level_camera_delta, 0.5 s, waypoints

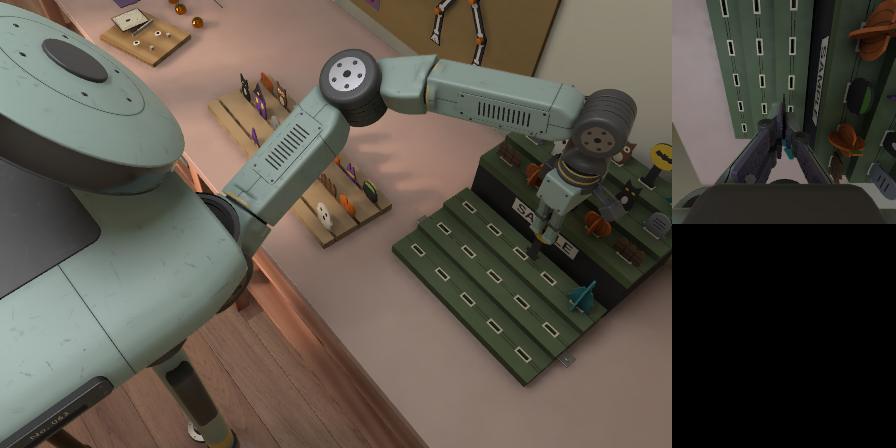R 356 817 551, -1 100 -1, 79 1 61, 2. Base. Camera 1800, 0 83 56, 100 -1 0

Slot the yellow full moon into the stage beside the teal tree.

R536524476501499499498 B500500500
